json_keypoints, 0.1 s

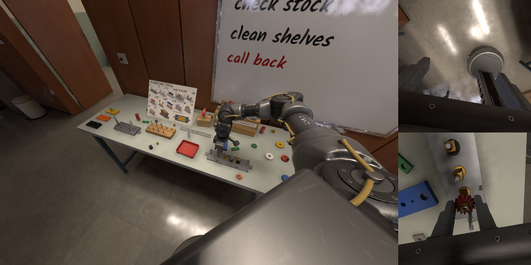R 495 -380 75, 0 0 -100, -65 76 0, 32. L 466 429 470, 0 0 -100, 0 -100 0, 110. Base. Head -28 46. Camera 121 -37 746, 61 -33 -72, -47 -88 0
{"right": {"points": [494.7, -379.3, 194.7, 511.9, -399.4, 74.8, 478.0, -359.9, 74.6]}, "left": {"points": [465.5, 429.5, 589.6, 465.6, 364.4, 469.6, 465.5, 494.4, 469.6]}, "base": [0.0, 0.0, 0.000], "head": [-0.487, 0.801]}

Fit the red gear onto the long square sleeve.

{"right": {"points": [494.7, -379.3, 173.6, 508.9, -395.8, 53.7, 481.2, -363.5, 53.5]}, "left": {"points": [465.8, 428.9, 589.6, 465.8, 363.8, 469.7, 465.7, 493.8, 469.6]}, "base": [-0.1, 0.0, 0.000]}
